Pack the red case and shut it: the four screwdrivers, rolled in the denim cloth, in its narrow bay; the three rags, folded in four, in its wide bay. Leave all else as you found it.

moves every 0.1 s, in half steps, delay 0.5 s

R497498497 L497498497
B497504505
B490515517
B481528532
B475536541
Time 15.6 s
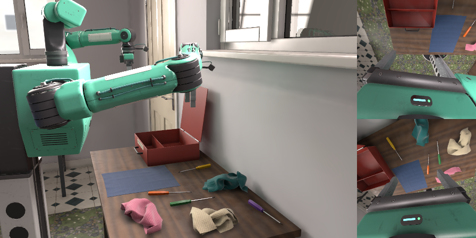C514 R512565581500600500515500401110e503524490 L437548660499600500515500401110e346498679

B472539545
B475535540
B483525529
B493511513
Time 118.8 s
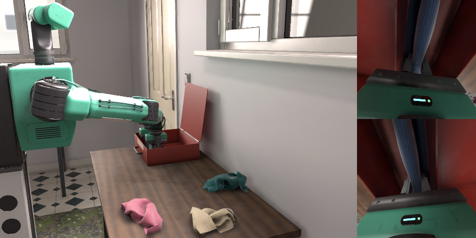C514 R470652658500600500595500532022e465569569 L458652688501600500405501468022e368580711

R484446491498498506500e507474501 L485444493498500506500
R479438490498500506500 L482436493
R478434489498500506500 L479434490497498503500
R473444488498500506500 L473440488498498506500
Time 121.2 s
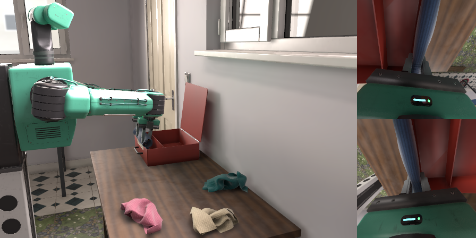C514 R456630653482598494593519532022e472561564 L444630683482598494407481468022e365572714

L500496497
hold
hold
hold
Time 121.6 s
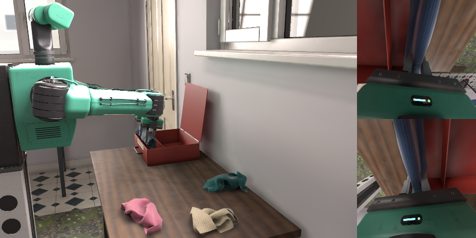C514 R460630654482598494593519532022e470561565 L448630685482598494407481468022e368572714

hold
hold
hold
hold
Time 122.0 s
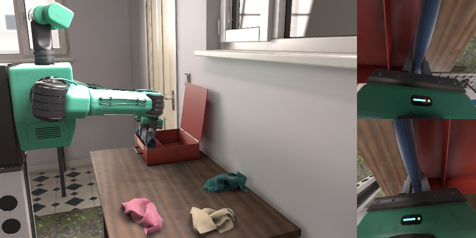C514 R460630654482598494593519532022e470561565 L448630685482598494407481468022e368572714

hold
hold
hold
hold
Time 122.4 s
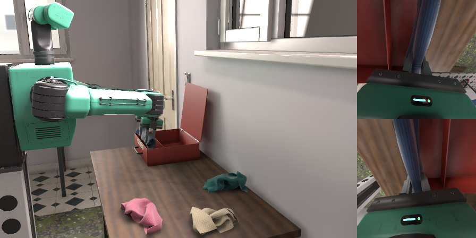C514 R460630654482598494593519532022e471561565 L448630685482598494407481468022e368572714

hold
hold
hold
hold
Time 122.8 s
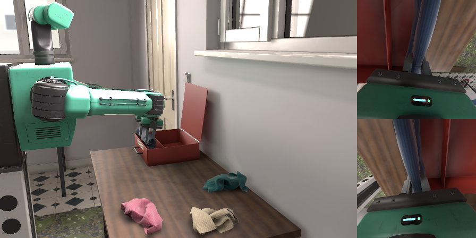C514 R460630654482598494593519532022e471561565 L448630685482598494407481468022e368572714

hold
hold
hold
hold
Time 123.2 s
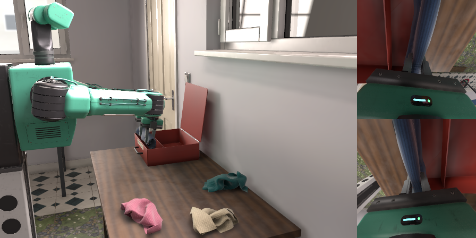C514 R460630654482598494593519532022e471561565 L448630685482598494407481468022e368572714

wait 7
R494474495e502484501 L494474495
R488452492e506470502 L487450494498500499500
R479448490 L481446492
R471456488 L473456488
R459466484 L460464485
R449476480 L450474481
R444486479 L444486479
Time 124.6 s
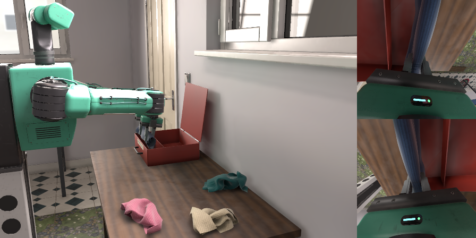C514 R459627654482598494593519532022e471559565 L447626684482598494407481468022e368571714

R447498479e500498503 L446496480
R455518483 L456516484
R466532487 L468532489
R484536491 L484536494
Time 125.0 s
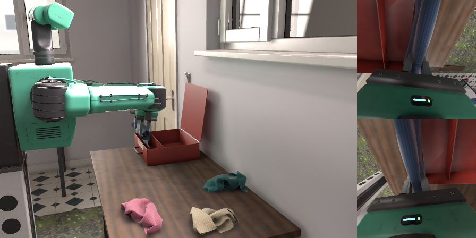C514 R452618652482598494593519532022e474554563 L440618682483598494407482469022e363567716

R498534496 L500532497
R508530499 L510530501
R514524502 L513524503
R508512499 L509512502
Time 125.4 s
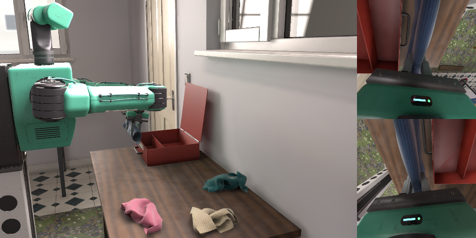C514 R441620648482598494593519532022e475554562 L430620678483598494407482469022e354564717

R501502498
hold
hold
R498498496
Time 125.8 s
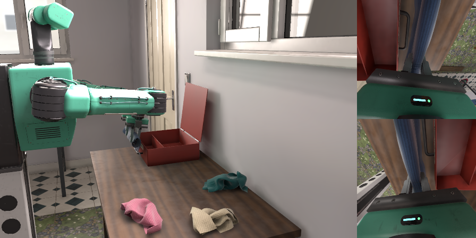C514 R442628648482598494593519531022e474559562 L430627678482598494407481469022e353566716

hold
hold
hold
hold
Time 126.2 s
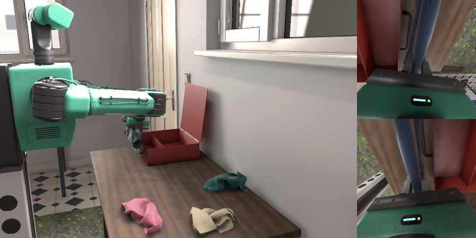C514 R443629648482598494593519532022e473560562 L431629679482598494407481469022e354567716

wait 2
R512500502 L512498502
R525500505 L525500505
R530502507 L532500509
R532502509 L532500509
R530500507e492494512 L530500507
R530500507e492496509 L530498507
R530500507 L530498507
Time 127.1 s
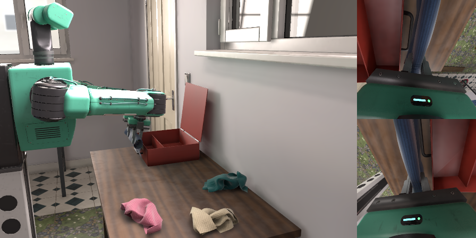C514 R444629649482598494593519532022e473560562 L433629679482598494407481469022e355567716

R530500507 L530500507
R526502506 L526500506
R519504506 L520502507
R512510502 L513510503
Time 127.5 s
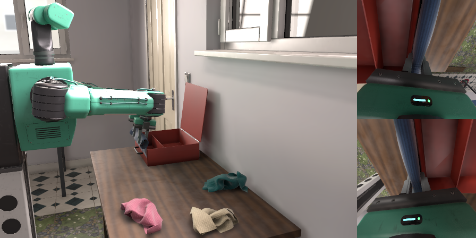C514 R452630652482598494593519532022e472560563 L440630682482598494407481469022e361570715

R507516498 L507514501
R504518498 L503518500
R501518498 L501518498
R497520497 L500518497
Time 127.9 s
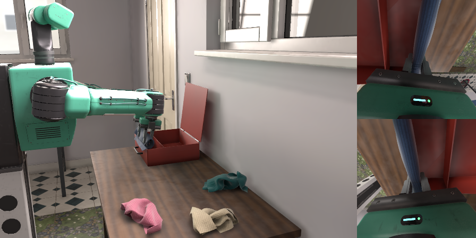C514 R458631654482598494593519532022e471561565 L446630684482598494407481469022e366572714

R498518496 L498518496e507502498
R498510496 L498510496
hold
L498496499
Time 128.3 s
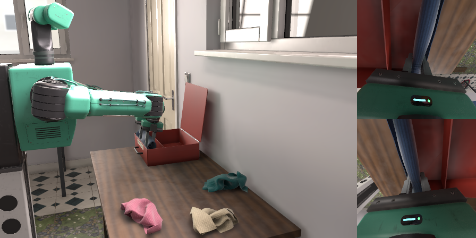C514 R460635654482598494593519532022e470563566 L448634685482598494407481469022e368574713

hold
hold
R500510497 L500508497
R500522497 L500522497
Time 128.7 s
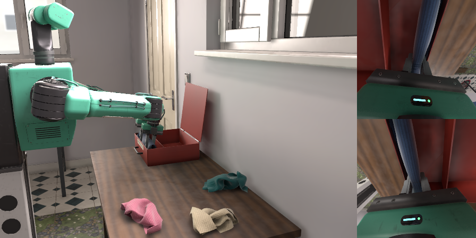C514 R460638654482598494593519532022e469565566 L448638684482598494407481469022e368575713

R497528497 L498530499
R497530497500500497500e487512510 L498530499
R500532497e485512511 L498530499501498498500
R500530497501500498500 L500530497
R498528496 L500528497501500498500
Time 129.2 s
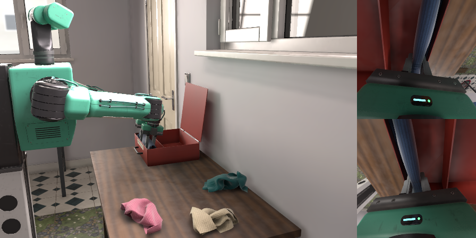C514 R460640654482598494593519532022e469566566 L448640685482598494407481469022e368575713

R498524496501500498500 L500524497
R498514499 L498512499
L498502499
hold
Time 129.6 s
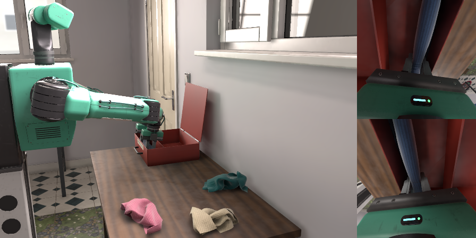C514 R460648654483598494593518532022e466569567 L448647685483598494407482468022e369577712

hold
R503498497 L501496498
R506498500501500498510 L506498500501500498510
R507496501501500498508 L507498501501500498509
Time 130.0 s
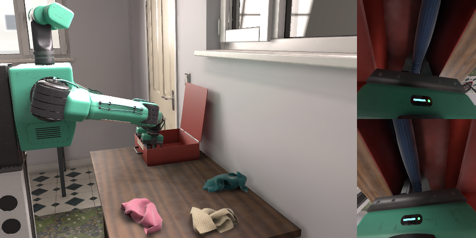C514 R460652654484598494593517532022e465572568 L448652685483598494407482468022e369580711

R507496501501500498520 L507496501500500497521
R506498500 L507496501
R506498500 L507498501
hold
hold
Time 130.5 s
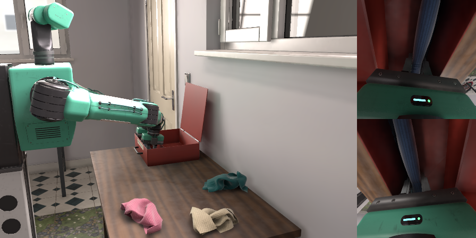C514 R461652655484599495593517532024e465572568 L449652685484599495407483468024e369580711

hold
R500498497500500497500
hold
R498496496500500500500
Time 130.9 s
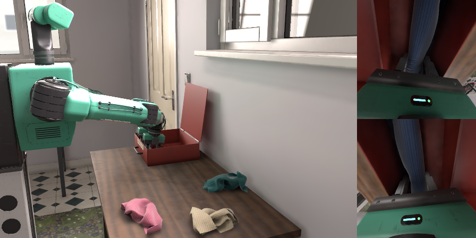C514 R463652655485599495593516532044e464572569 L451652686485599495406484469045e370580711

hold
hold
hold
R501488498501500498500 L501488498501500498500
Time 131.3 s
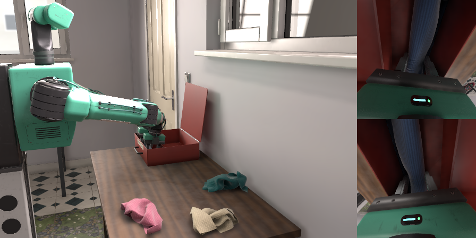C514 R463652655485599495594516532044e464572569 L451652686485599495406484469045e370580711

R501478498 L501476498503500497500
R503472497501500498500 L503470500
R501468498501500496503 L504466498500500497500
R503462500 L504462498501500496500
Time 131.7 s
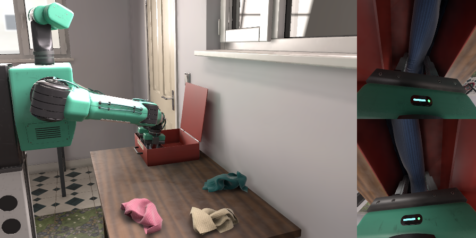C514 R463652655485599495594516532044e464572569 L451652686485599495406484469045e370580711

R501456498501500496500e507472504 L503458500
R503454497502500494500e511468499 L501454498502500494500
R504452498504500493500e511468496 L504450498503500490500
R504450498503500490500 L503448500503500490500
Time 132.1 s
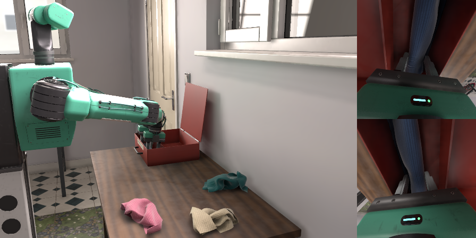C514 R464649655486599495594514532044e466570568 L452648686486599496406486468045e370579712

R504446498503500490500 L503446500503500490500
R501448498503500490500 L503446500503500490500
R501452498503500490500 L503450500502500491500
R500470497 L500470497501500496500
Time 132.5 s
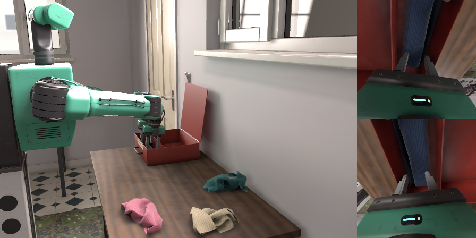C514 R464640656490599496594510532047e469563567 L453639686490599497406489468045e369576713

L500490497501500498500
R500498497
hold
R498496493 L498496493500498500500
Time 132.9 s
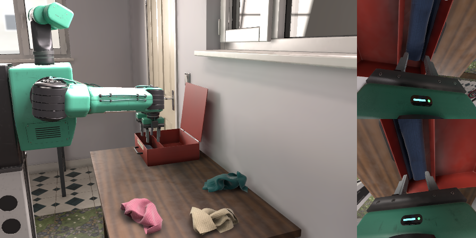C514 R466629656498600499595502532047e472556565 L454628687498600499405498468045e366571714

R497492466500506500500 L493490471497490500500
R496490436500514500500e538484451 L491482445496482499503
R498488422500516500500 L490478431496478499500e513504498
R496488418500516500500 L490476428494476500500e515502497
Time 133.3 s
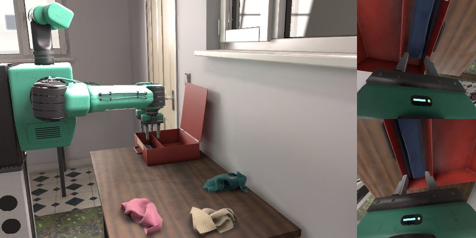C514 R466625656500600500595500532047e472553565 L454625687500600500405500468045e365570715

R496490415500518500500 L490478428494474500500
R497490414499518502500 L488482424493474502500
R497490411499518502500 L488484422492472501500
R497492408500520500500 L491484421493472499500
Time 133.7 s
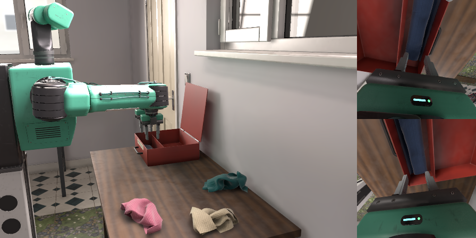C514 R466624650500600500596500527047e477551558 L453623681501600498408500461047e366571715

R498494404500520500500 L492486420494472500500
R499494402499520502500e523486423 L493488415493470502500
R500494403499520502500 L494492414492470501500
R500496403499520502500 L496494415492472501500
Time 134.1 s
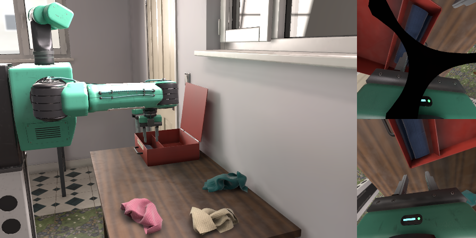C514 R465622631500600500599500514047e487548543 L451618665501600494417498444048e369572714

R500498401498520499500 L495496412489474504500
R501498399498522499500 L497500411488476505500
R503498398499524502500e502490405 L497502408486478504500
R503498398499524502500 L497502408486478504500
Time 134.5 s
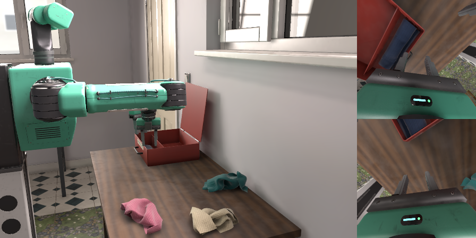C514 R465621611500600501600500499047e493545525 L449616647503599489432494427048e377577711

R503500398500526500500 L497504408488478505500
R504504399500530500500 L498506409488478505500
R504504399500532500500 L499508408486478504500
R503506400499530502500 L498510409486478504500
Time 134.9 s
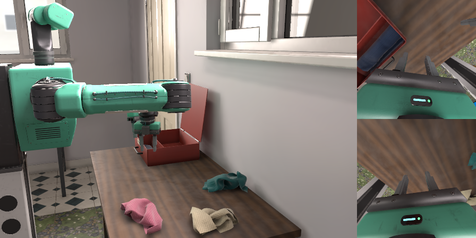C514 R466620589501600500599499483047e496544504 L449615629504598482449487415048e387583705

R503508400497530500500e464500397 L498510409486478504500
R505510402498530499500e457500399 L498512412488478505500e535536449
R505512405500528500500e447506398 L500514413488478505500
R505514405500528500500e441506400 L503516413486478504500
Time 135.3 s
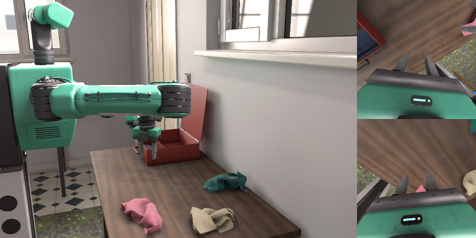C514 R467620567500600501593500462047e494543481 L449616608504596473464476410048e397592696

R505514407500530500500 L501518415486478504500
R505514410500528500500 L500520419486480504500
R505516413497528500500 L501522422489480504500
R507516414497526500500 L503522422489480504500
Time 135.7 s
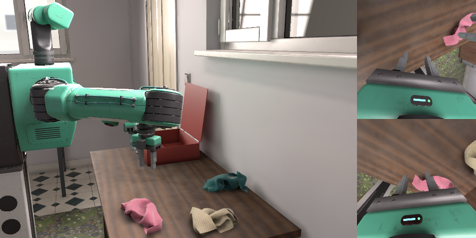C514 R468622544500600500581500442047e486544457 L449619588506593465481466408048e405601685

R506518416500526500500 L505522423487480502500
R506518419500526500500 L504524427489480504500
R506518421498526499500 L504526430489482504500
R506518424498524499500 L504526433489482504500
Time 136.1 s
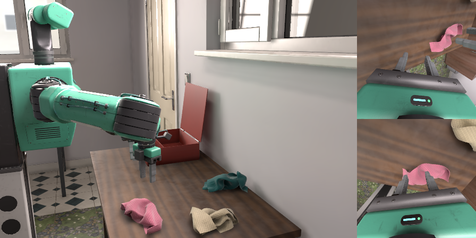C514 R470626523500600501566501425047e471546434 L450623569509589456498456410048e410610671

R508518428500522500500 L505528436490484502500
R506516437500520500500 L505524441492486501500
R503508463498512499500 L503512466494490500500
hold
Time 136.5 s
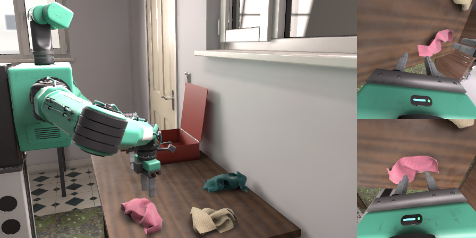C514 R472630504500600501550501413047e453547418 L451629551513586451514449415048e411618657

hold
R497498503500500500500
R497498500
hold
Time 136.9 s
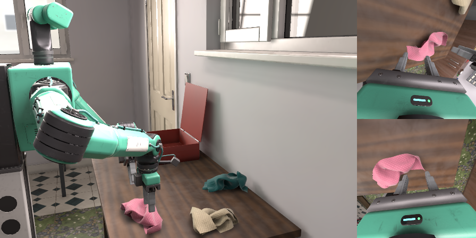C514 R474635488500600500534500406047e437547409 L453635537518583447525444421048e409625645

R497498503
R498498506 L497500503
L496500505
L496498502
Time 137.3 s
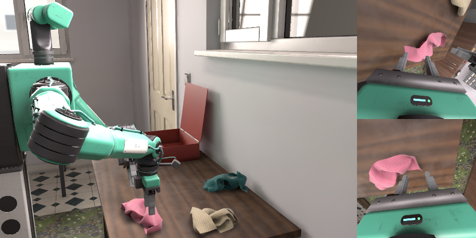C514 R474635486500600500532500405047e436547408 L454635536519582446527443422048e408626644

hold
hold
R497510497500500500497 L500516500494500498497
R498524493500500500492 L503532497485500496495
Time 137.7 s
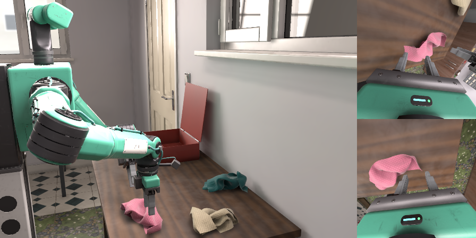C514 R474635486500600500532500405047e436547408 L454635536519582446526443422048e408626644

R496530492 L504536495484500494500
R496530492500500500497 L505532494482500493500
R500528494 L505528488482500493500
R498528499 L505524488485500496500
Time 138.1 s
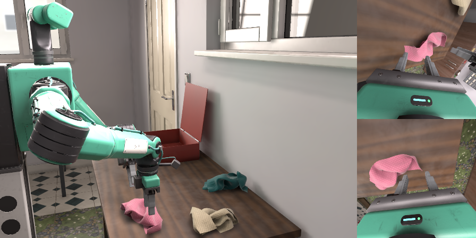C514 R474635486500600500532500405047e436547409 L453635536519582446526443422048e408626644

R497528500 L506516484490500497500e493506496
R497526500 L508512478493500496497e502504488
R497524500 L508508475
R499522502 L505504475497500500500
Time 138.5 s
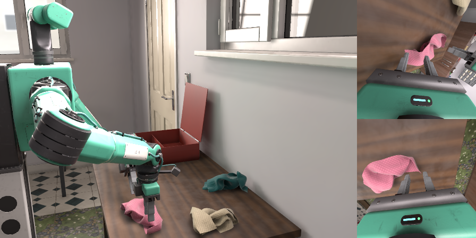C514 R474642485500600500532500405036e437548409 L455643534522574437524433430043e400630647

R499520502 L505500475
R499518502e518498507 L507500477
R497516500 L505498478
R499512502 L504498483
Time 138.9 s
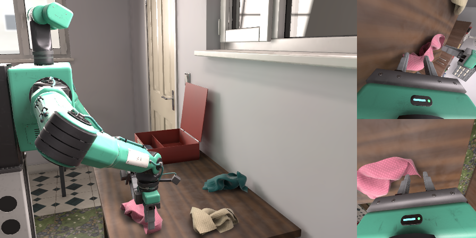C514 R474648484500600500532500405036e440549410 L457647530524568430522427436039e397632646

L501498490
hold
hold
R497498500 L499498502
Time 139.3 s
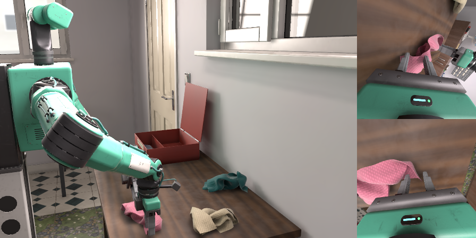C514 R474653484500600500532500405036e443550412 L458648524523567430522426437040e399632641

hold
hold
L499498502
hold
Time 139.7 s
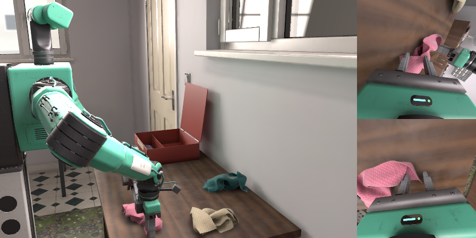C514 R474655484500600500532500405036e444550412 L459648522524567430522426436040e400632639

hold
R497498503500500500491 L499498502500500500490
R497498503500500500482 L500498500500500500490
R497498503 L498498499498500499490
R497498503498500499492 L498498499498500499490
R497498503 L498498499500500500490
R497498503500500500490 L498496499500500500490
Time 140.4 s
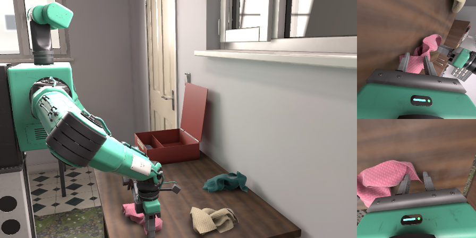C514 R474655484500600500532500405035e444550412 L459648522524567430522426436040e400632639

R497500503 L498498499500500500493
L498498499501500498494
R496498502 L497498500501500498495
L499498502500500500495
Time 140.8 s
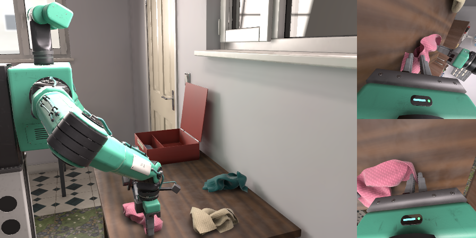C514 R474655485500600500532500405010e445550413 L460648521524567429521425437015e400632638

hold
hold
L497498500
L496498502500500500518
